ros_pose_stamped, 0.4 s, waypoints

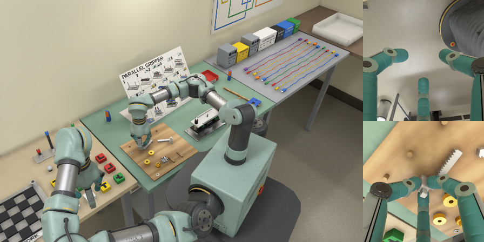R 523 -123 35, -1 0 -100, -100 -5 1, 11, tips 0 -12 146, 13 7 146, -13 7 146. L 353 322 298, 0 0 -100, 0 -100 0, 50, tips 0 33 147, 29 -16 147, -29 -17 146. Base. Camera -174 647 1130, 39 -63 -67, -84 -55 3
right_pose: {position: {x: 0.5234, y: -0.1232, z: 0.0350}, orientation: {x: 0.725, y: -0.689, z: -0.003, w: 0.001}}
right_gripper: {position: 0.0113}
right_thumb: {thumb_x: 0.0000, thumb_y: -0.0124, thumb_z: 0.1460}
right_index: {index_x: 0.0125, index_y: 0.0067, index_z: 0.1459}
right_middle: {middle_x: -0.0125, middle_y: 0.0069, middle_z: 0.1458}
left_pose: {position: {x: 0.3534, y: 0.3221, z: 0.2980}, orientation: {x: 1.000, y: 0.000, z: -0.001, w: 0.000}}
left_gripper: {position: 0.0501}
left_thumb: {thumb_x: 0.0000, thumb_y: 0.0332, thumb_z: 0.1468}
left_index: {index_x: 0.0286, index_y: -0.0163, index_z: 0.1466}
left_middle: {middle_x: -0.0287, middle_y: -0.0165, middle_z: 0.1461}
base: {forward: 0.0000, left: 0.0000, turn_left: 0.000}

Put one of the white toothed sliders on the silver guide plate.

right_pose: {position: {x: 0.5131, y: -0.1397, z: 0.1250}, orientation: {x: 0.709, y: -0.706, z: -0.003, w: 0.001}}
right_gripper: {position: 0.0000}
right_thumb: {thumb_x: 0.0000, thumb_y: -0.0029, thumb_z: 0.1412}
right_index: {index_x: -0.0005, index_y: -0.0009, index_z: 0.1391}
right_middle: {middle_x: 0.0005, middle_y: 0.0009, middle_z: 0.1388}
left_pose: {position: {x: 0.3534, y: 0.3219, z: 0.2981}, orientation: {x: 1.000, y: 0.000, z: -0.001, w: 0.000}}
left_gripper: {position: 0.0505}
left_thumb: {thumb_x: 0.0000, thumb_y: 0.0334, thumb_z: 0.1469}
left_index: {index_x: 0.0289, index_y: -0.0164, index_z: 0.1467}
left_middle: {middle_x: -0.0287, middle_y: -0.0166, middle_z: 0.1460}
base: {forward: 0.0000, left: -0.0001, turn_left: 0.000}
